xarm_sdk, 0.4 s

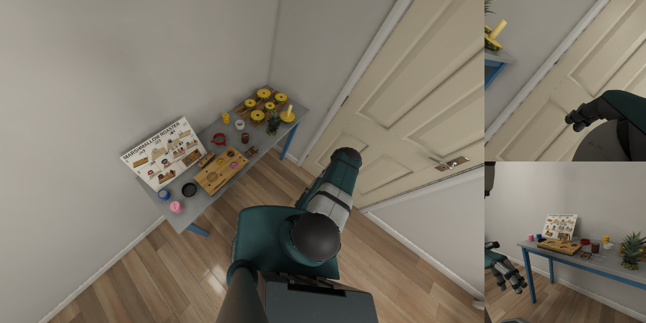R 309 -138 958, 42 -23 -88, 72 -51 47, 96, tips 15 -12 123, 21 106 124, 4 106 125. Base. Camera 5 179 1872, 48 5 -87, 10 -100 0
arm.set_servo_cartesian([309.1, -137.6, 957.8, 151.8, -2.8, 56.4])
arm.set_gripper_position(850)
arm.move_thumb(15.0, -12.0, 123.1)
arm.move_index(21.2, 105.6, 124.3)
arm.move_middle(4.0, 106.3, 125.3)
base.move(0.0, 0.0, 0.0)

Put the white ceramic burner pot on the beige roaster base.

arm.set_servo_cartesian([308.9, -136.6, 957.8, 151.8, -2.8, 56.5])
base.move(13.6, -0.3, -1.3)
